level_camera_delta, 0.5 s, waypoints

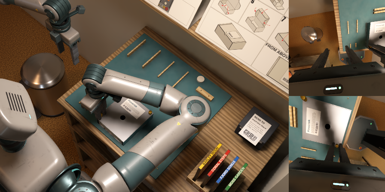R -130 1262 662, 0 100 0, -60 0 -80, 18. L -256 1146 853, 0 100 0, 75 0 -67, 72. Base. Camera 1331, 3 86 51, 100 -3 0

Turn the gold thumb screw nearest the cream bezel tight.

R500500500500500500482 L500500500
